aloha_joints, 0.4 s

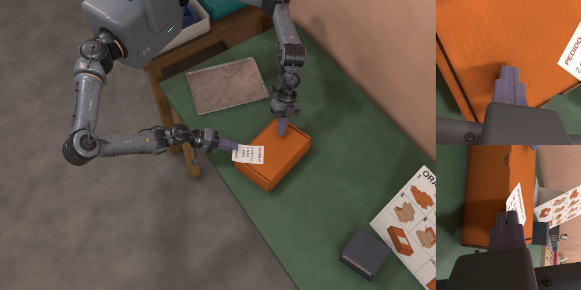R joints 85 57 -127 123 25 -30 -17, 522 -114 88, 77 54 -34, 28 19 94, 0. L joints 81 27 -81 77 -63 0 107, 620 41 90, 21 -48 -85, -54 -78 31, 0. Torso joints 308. Base. Camera 1153 -822 1618, -38 37 -85, 77 63 -7
[1.407, 0.472, -1.406, 1.352, -1.100, 0.008, 1.876, 0.00, 1.479, 0.989, -2.217, 2.150, 0.435, -0.517, -0.289, 0.00, 0.308, 0.000, 0.000, 0.000]

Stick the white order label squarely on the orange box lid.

[1.403, 0.471, -1.408, 1.352, -1.098, 0.005, 1.875, 0.00, 1.476, 1.013, -2.176, 2.171, 0.390, -0.522, -0.280, 0.00, 0.309, 0.000, 0.000, 0.000]
